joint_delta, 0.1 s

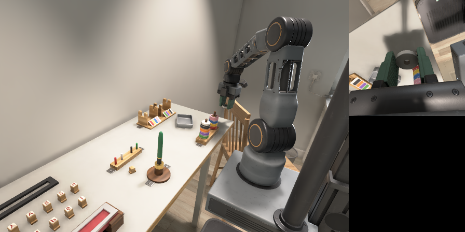R joints 49 4 121 0 55 58, 293 -268 106, 0 0 -100, -96 29 0, 34. Torso joints 434. Base. Camera 46 704 494, 43 -79 -44, -86 -51 7

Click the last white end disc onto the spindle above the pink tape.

R455438518501547545467
